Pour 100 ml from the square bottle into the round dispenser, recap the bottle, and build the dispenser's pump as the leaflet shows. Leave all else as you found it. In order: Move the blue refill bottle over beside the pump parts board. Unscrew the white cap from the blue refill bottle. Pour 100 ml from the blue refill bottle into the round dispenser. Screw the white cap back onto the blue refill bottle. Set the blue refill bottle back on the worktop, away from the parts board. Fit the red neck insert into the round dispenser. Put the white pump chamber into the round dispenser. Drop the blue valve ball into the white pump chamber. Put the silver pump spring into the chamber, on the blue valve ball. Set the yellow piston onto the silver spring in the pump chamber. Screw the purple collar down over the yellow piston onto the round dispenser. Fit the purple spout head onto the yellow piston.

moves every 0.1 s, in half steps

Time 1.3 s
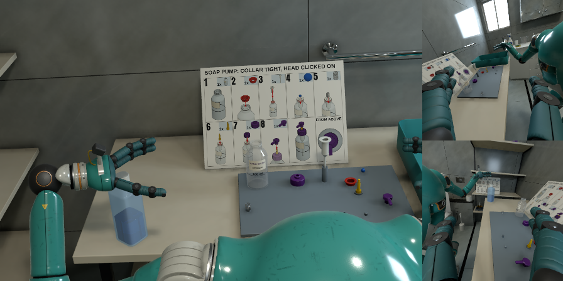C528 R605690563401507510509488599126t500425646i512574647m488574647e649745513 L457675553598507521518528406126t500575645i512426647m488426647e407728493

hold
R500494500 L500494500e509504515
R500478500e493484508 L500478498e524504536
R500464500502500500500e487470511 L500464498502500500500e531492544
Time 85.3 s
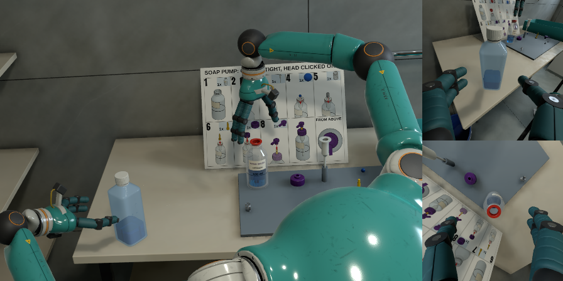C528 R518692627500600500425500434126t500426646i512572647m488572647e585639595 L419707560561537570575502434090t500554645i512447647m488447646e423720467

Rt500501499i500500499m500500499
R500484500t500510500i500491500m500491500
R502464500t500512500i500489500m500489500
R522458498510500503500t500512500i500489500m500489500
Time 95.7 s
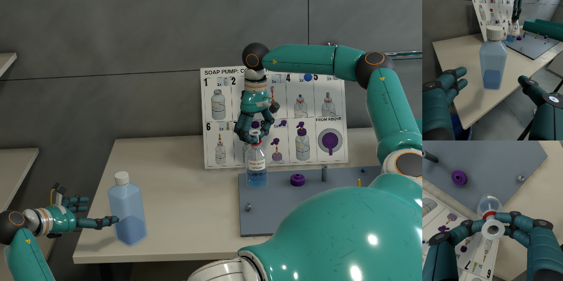C528 R517702627494599492425490435010t500483629i512511631m488511631e587647598 L419707560561537570575502434090t500554645i512447647m488447646e423720467

hold
Rt500503499i500496498m500497498
Rt500501500i500499500m500499500
Rt500499500i500501500m500501500
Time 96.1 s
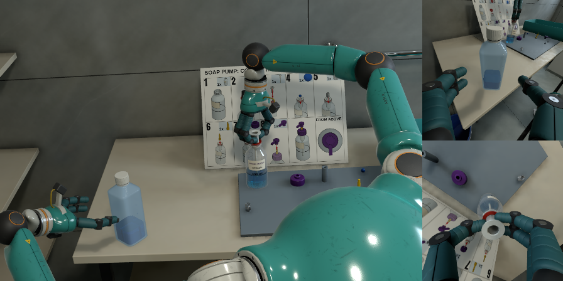C528 R517702627494599492425490435011t500483629i512511631m488511631e587647598 L419707560561537570575502434090t500554645i512447647m488447646e423720467

Rt500497500i500502500m500502500
Rt500496500i500504500m500504500
Rt500495500i500506500m500506500
Rt500488500i500514500m500514500
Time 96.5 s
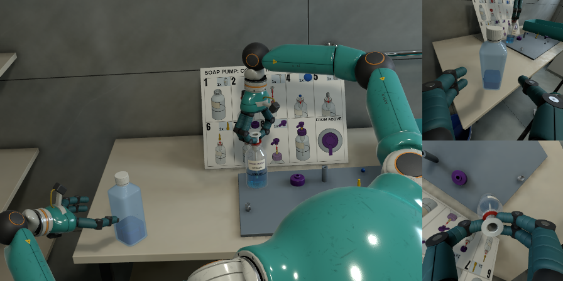C528 R517702627494599492425490435018t500479629i512515631m488515631e587647598 L419707560561537570575502434090t500554645i512447647m488447646e423720467

Rt500492500
hold
hold
hold
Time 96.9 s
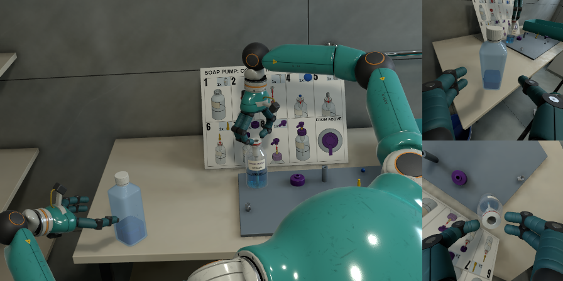C528 R517702627494599492425490435038t500471629i512526631m488526631e587647598 L419707560561537570575502434090t500554645i512447647m488447646e423720467

hold
hold
R500498500t500503500i500499499m500499499
R502480500502500500500t500507500i500495500m500495500
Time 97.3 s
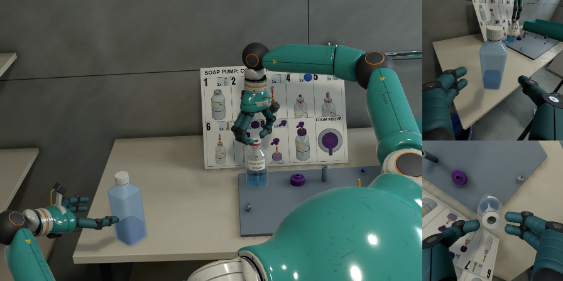C528 R517702627494599492425490435038t500472629i512527631m488527631e587647598 L419707560561537570575502434090t500554645i512447647m488447646e423720467

R508464499506500501500i500495500m500495500
R536468499514500499500i500495500m500495500
R568482500520502498500i500495500m500495500
R590502502524502496500t500501500i500497500
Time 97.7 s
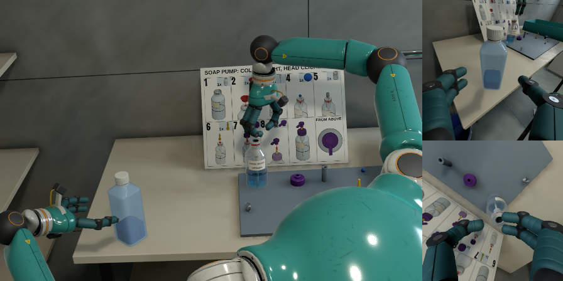C528 R525696627494600502425497434026t500478629i512521631m488521631e596643596 L419707560561537570575502434090t500554645i512447647m488447646e423720467

R598516502524500496500t500502500m500498500
R598524502522500498500t500500499i500498499m500498499
R596528502520500498500t500501500i500499500m500499500
R598532502518500496500i500498500
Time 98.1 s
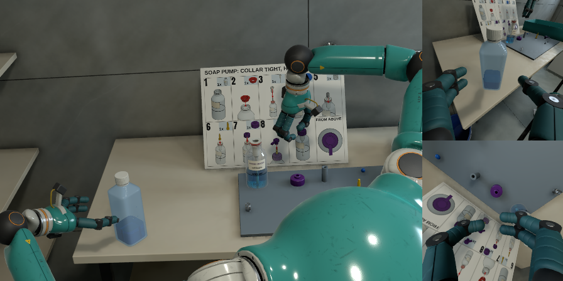C528 R546701628497598520424510435022t500479629i512519630m488518630e619646591 L419707560561537570575502434090t500554645i512447647m488447646e423720467

R596534502518500498500i500500501m500501500
R594538502516500497500i500501500
R594540502516500497500i500501500
R592540502514502497500
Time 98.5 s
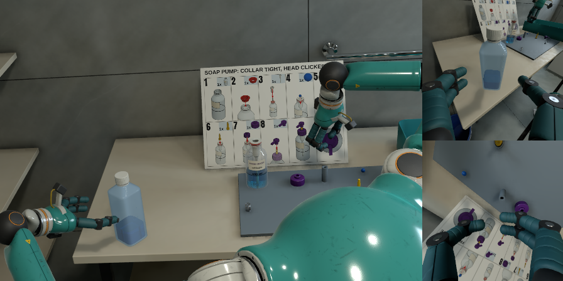C528 R565708628498595531425519437022t500479629i512519631m488519630e638653582 L419707560561537570575502434090t500554645i512447647m488447646e423720467

R590542502512502499500
R584542503512500499500
R576538502510500499500e553526444
R558530503506500499500e536522459
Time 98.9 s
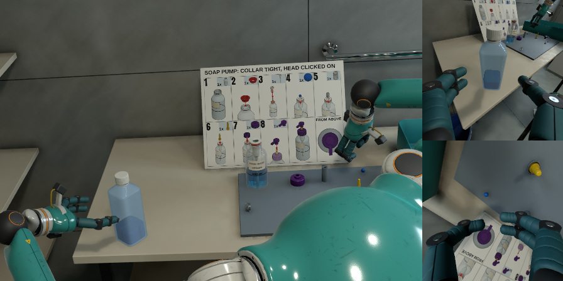C528 R587718629500591541424527440023t500480630i512519631m488519630e652658569 L419707560561537570575502434090t500554645i512447647m488447646e423720467

R538522501504500498500e522514472
R520514500
hold
R500500500
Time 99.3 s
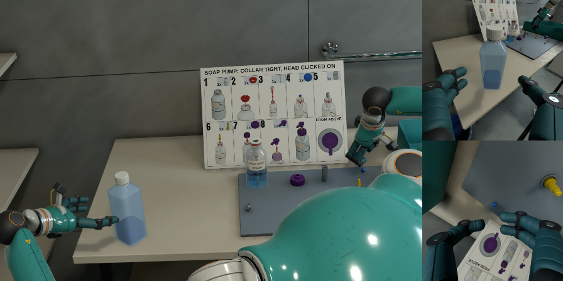C528 R592721629501590543425529441023t500480630i512519631m488519630e655660565 L419707560561537570575502434090t500554645i512447647m488447646e423720467

hold
R500502502
R499510506492500499500
R501518510484500501500
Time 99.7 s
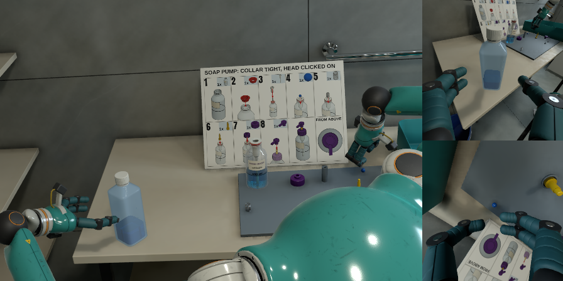C528 R592722630501591541425527440023t500480630i512519631m488519630e654660566 L419707560561537570575502434090t500554645i512447647m488447646e423720467

R501522512476500500500
R501522514470500499500
R501522516466500499500
R501524514466500499500
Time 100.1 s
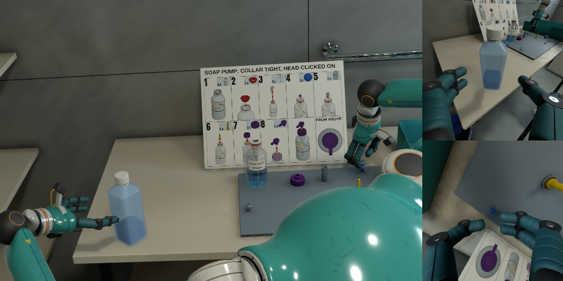C528 R592727632500598520425513436023t500480630i512519631m488519630e648658573 L419707560561537570575502434090t500554645i512447647m488447646e423720467

R501524510470500499500
R501522508476500500500
R501524506484500501500
R502528502492500501500
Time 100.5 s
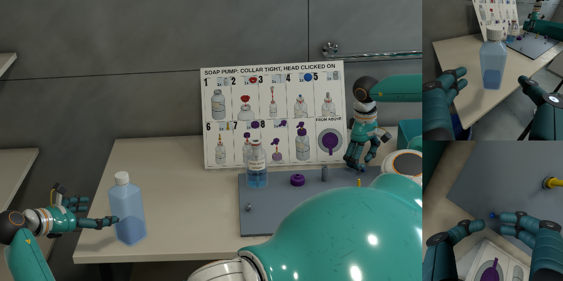C528 R592732634500600501425501434023t500480630i512519631m488519630e642656580 L419707560561537570575502434090t500554645i512447647m488447646e423720467

R500530500
R500526500
R500516500
hold
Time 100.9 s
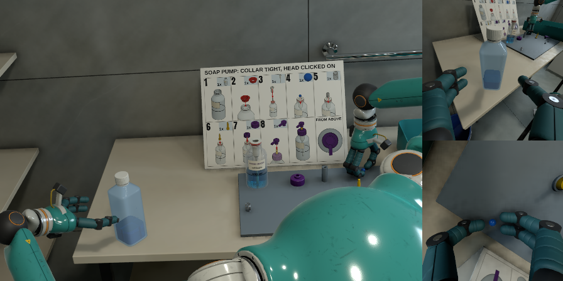C528 R592738634500600500425500434023t500480630i512519631m488519630e640657581 L419707560561537570575502434090t500554645i512447647m488447646e423720467

hold
R498500504
R493502507
hold
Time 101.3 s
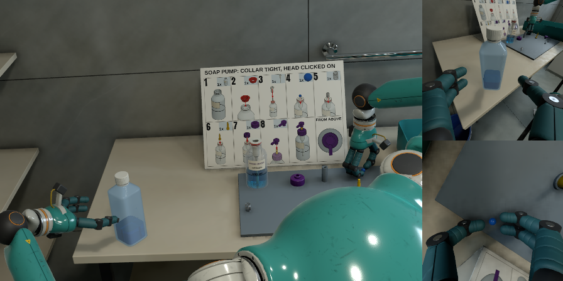C528 R592738634500600500425500434022t500480629i512519630m488519630e640657581 L419707560561537570575502434090t500554645i512447647m488447646e423720467

hold
hold
Rt500505500i500495500m500495500
hold
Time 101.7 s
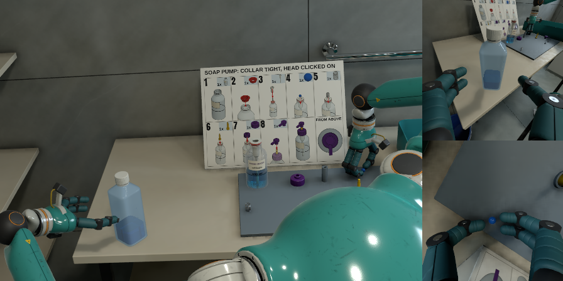C528 R592738634500600501425500434021t500480629i512518630m488519630e640657582 L419707560561537570575502434090t500554645i512447647m488447646e423720467

hold
Rt500503500i500495500m500495500
Rt500503500i500495500m500495500
hold
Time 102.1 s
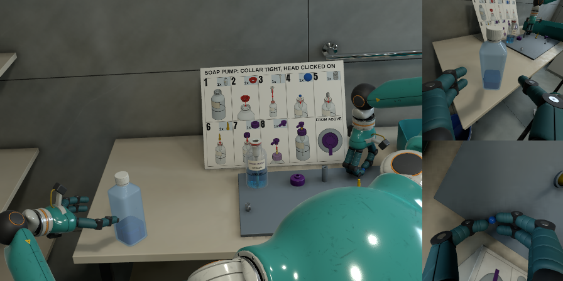C528 R592738635500600501425500434010t500485629i512512630m488513630e639657582 L419707560561537570575502434090t500554645i512447647m488447646e423720467

Rt500503500i500495500m500495500
R500502500t500504500i500495500m500495500
Rt500499500i500501500m500495500
Rt500499500i500499500m500498500
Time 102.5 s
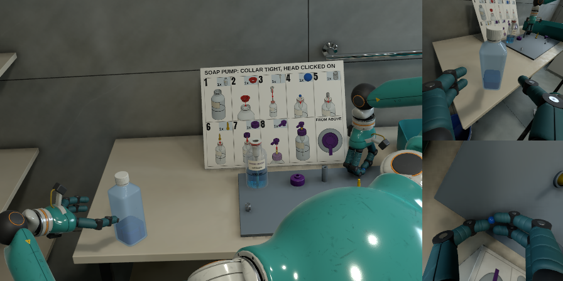C528 R592737634500600501425500434004t500487630i512510631m488507630e639657582 L419707560561537570575502434090t500554645i512447647m488447646e423720467

Rt500502499i500498499
Rt500503498i500497499m500500499
hold
Rt500503499i500496499m500499499
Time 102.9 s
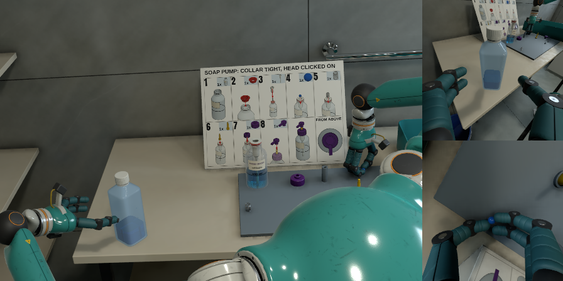C528 R591738634500600501425500434003t500487629i512510630m488506630e639657582 L419707560561537570575502434090t500554645i512447647m488447646e423720467

hold
hold
hold
hold
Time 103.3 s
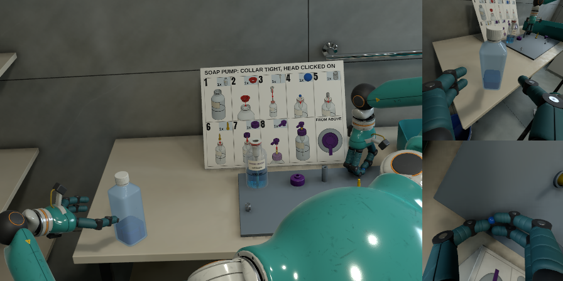C528 R591738634500600500425500434003t500488629i512510630m488506629e639657582 L419707560561537570575502434090t500554645i512447647m488447646e423720467

R500486500
R500472502
R500464502
R500464500
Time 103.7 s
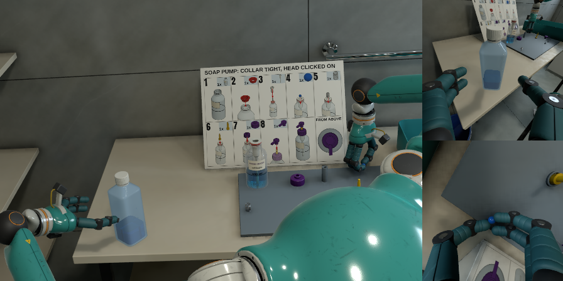C528 R592733635500600500425500434003t500488629i512510631m488505629e640656581 L419707560561537570575502434090t500554645i512447647m488447646e423720467

R498462500
R492462499
R470456497
R444450495500500498500
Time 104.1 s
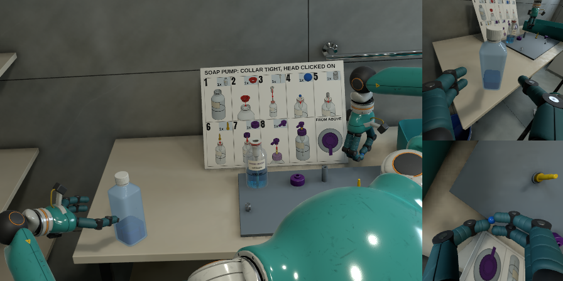C528 R589724634499600500425500434003t500488629i512510631m488505629e640655581 L419707560561537570575502434090t500554645i512447647m488447646e423720467

R422450493
R410454492
R404458492
R402460492498500500500t500503499i500495498e433474532
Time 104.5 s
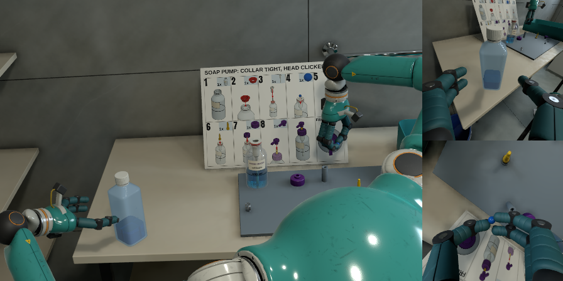C528 R570713633500600500425501434003t500488629i512510631m488505629e629652588 L419707560561537570575502434090t500554645i512447647m488447646e423720467

R402462492
R402462492
R402464492
R402464492
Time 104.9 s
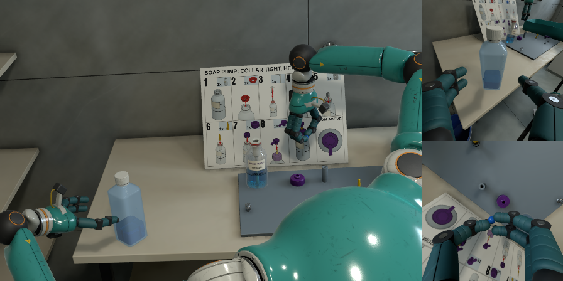C528 R548705631501600500425500434002t500488629i512509631m488505629e612647594 L419707560561537570575502434090t500554645i512447647m488447646e423720467

R400464492
R402464492e411476509
R408466492
R416466493
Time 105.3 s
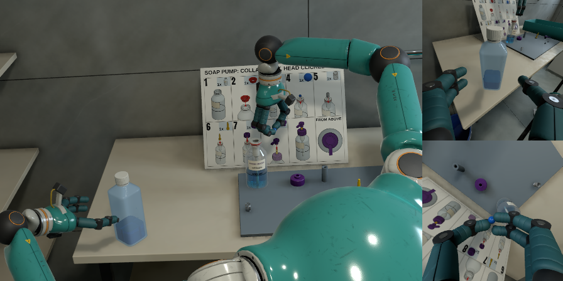C528 R527697629500600500425500434002t500488629i512509631m488505629e593643596 L419707560561537570575502434090t500554645i512447647m488447646e423720467

R436474495
R456482496
R478490498
hold
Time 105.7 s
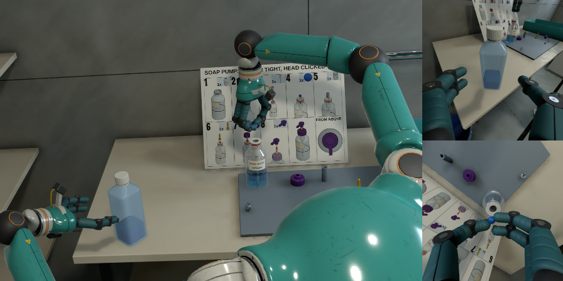C528 R516693628500600500425500434002t500488629i512509631m488505629e583641596 L419707560561537570575502434090t500554645i512447647m488447646e423720467

hold
hold
hold
R500518498
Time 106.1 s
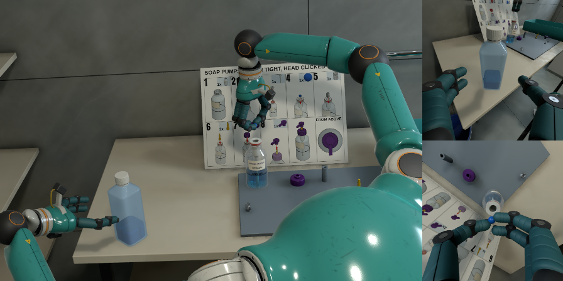C528 R516692628500600500425500434002t500488629i512509631m488505629e583641596 L419707560561537570575502434090t500554645i512447647m488447646e423720467

R500532498
R500534498
R500528498
R500526500
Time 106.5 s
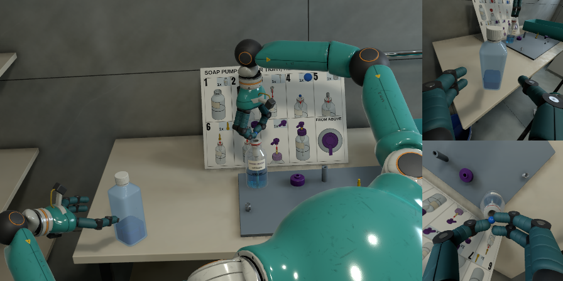C528 R516698628500600500425500434002t500488629i512509631m488505629e584644597 L419707561561537570575502434090t500554645i512447647m488447646e423720467

R500522500
R500514500
Ri500495497
hold
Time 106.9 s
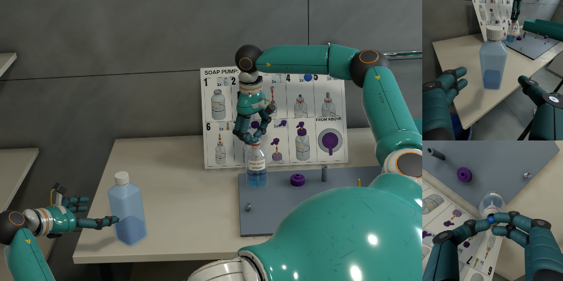C528 R516702628500600500425500434002t500488630i512509631m488505629e584645597 L419707560561537570575502434090t500554645i512447647m488447646e423720467

hold
Rt500501500i500497499
Rt500500501i500500501
Rt500498500i500502500m500502500
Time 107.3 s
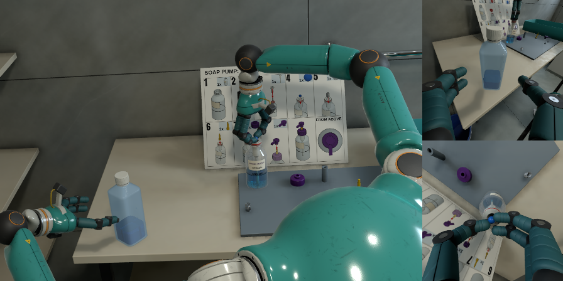C528 R516702628500600500425500434003t500488630i512509631m488505629e584645597 L419707560561537570575502434090t500554645i512447647m488447646e423720467

Rt500497500i500503500m500503500
Rt500496499i500504499m500505500
Rt500492501i500509500m500511501
Rt500490501i500510500m500511501
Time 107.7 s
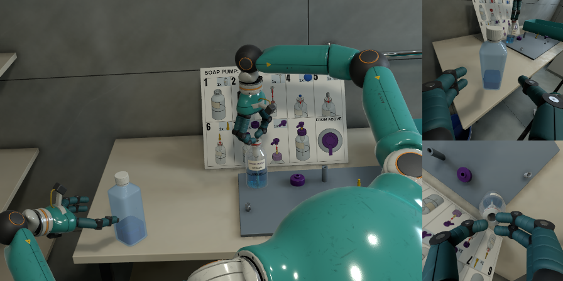C528 R516702628500600500425500434009t500484629i512513631m488509629e584645597 L419707560561537570575502434090t500554645i512447647m488447646e423720467

Rt500491501i500506500
Rt500493501
Rt500496500
Rt500503499
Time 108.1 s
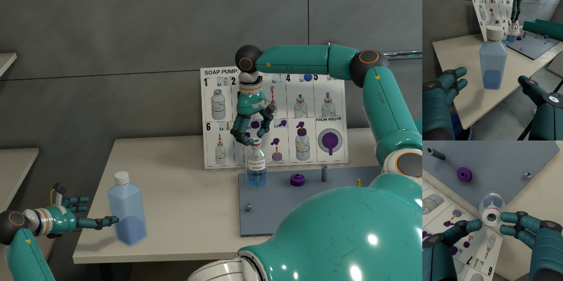C528 R516702628500600500425500434028t500474630i512520631m488519630e584645597 L419707561561537570575502434090t500554645i512447647m488447646e423720467

Rt500505499
hold
hold
hold
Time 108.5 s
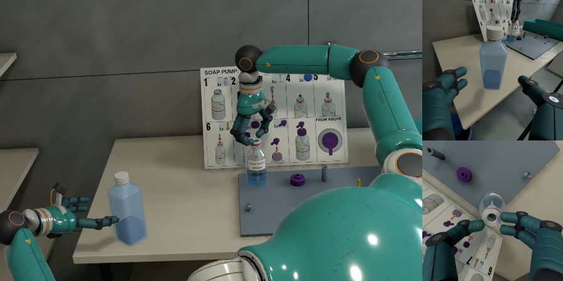C528 R516702628500600500425500434023t500479629i512520631m488519630e584645597 L419707560561537570575502434090t500554645i512447647m488447646e423720467

R500480500
R501462494504494502500
R497462470513480511500
R497478444521466518500
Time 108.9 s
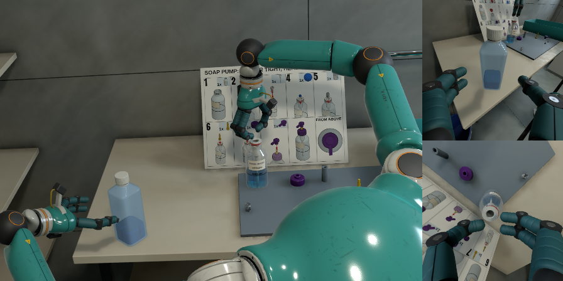C528 R516696625497600504429500429023t500479629i512520631m488519630e587642596 L419707561561537570575502434090t500554645i512447647m488447646e423720467

R495508421526460522500
R494536409528460520500
R493556411525464516500e545504496
R493568417521468514500e524506498
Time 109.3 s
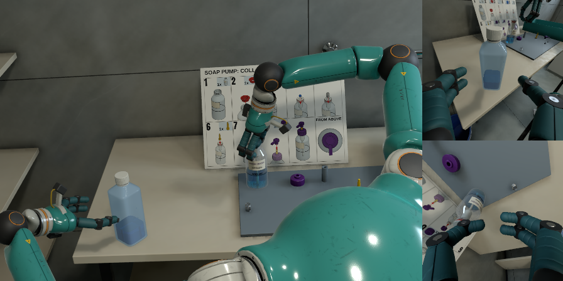C528 R514703608479595521452509413023t500479629i512520631m488519630e600642595 L419707560561537570575502434090t500554645i512447647m488447646e423720467

R494572427517476509500
R497570438511482507500
R498556456508488505500
R498540474504494502500
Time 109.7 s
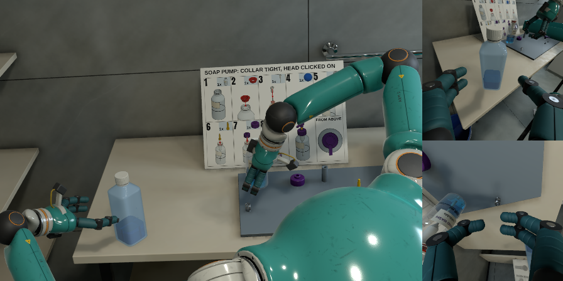C528 R512717595470591528464516408023t500479629i512520631m488519630e600645597 L419707560561537570575502434090t500554645i512447647m488447646e423720467

R499522488
hold
hold
hold
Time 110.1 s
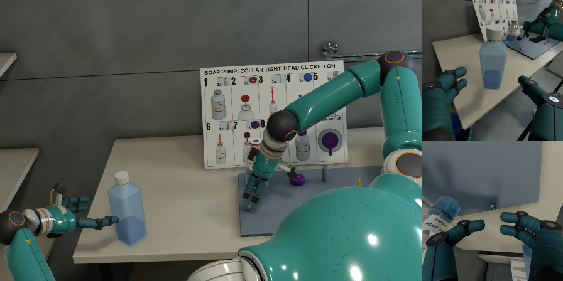C528 R512720593470591528465517408023t500479629i512520631m488519630e599646597 L419707560561537570575502434090t500554645i512447647m488447646e423720467

hold
R496508504497500494500
R491518509491500487500
R489524513483500483500
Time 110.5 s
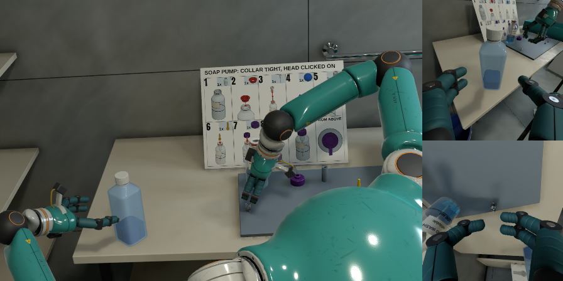C528 R511722594474593525465515407023t500479629i512520631m488519630e596647598 L419707560561537570575502434090t500554645i512447647m488447646e423720467

R489524513480500478500
R489522513478500476500
R489522511478500474500e446508503
R491522509480500478500e450508502
